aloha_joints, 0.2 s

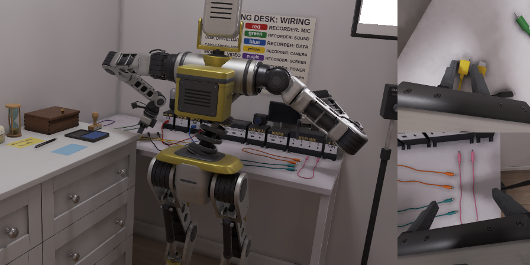R joints -9 58 6 132 52 -82 23, 384 -321 882, 46 8 -88, 17 -99 0, 110. L joints 80 70 -117 98 64 -75 147, 344 476 756, -14 40 -91, 95 32 0, 29. Torso joints 391. Base. Camera -1416 -510 1346, 90 35 -26, 38 -92 8
[1.394, 1.230, -2.040, 1.706, 1.118, -1.307, 2.561, 0.26, -0.149, 1.016, 0.105, 2.300, 0.915, -1.425, 0.396, 1.00, 0.391, 0.000, 0.000, 0.000]

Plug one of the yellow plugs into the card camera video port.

[1.394, 1.230, -2.039, 1.710, 1.117, -1.309, 2.564, 0.00, -0.149, 1.016, 0.105, 2.300, 0.915, -1.424, 0.396, 1.00, 0.391, 0.000, 0.000, 0.000]
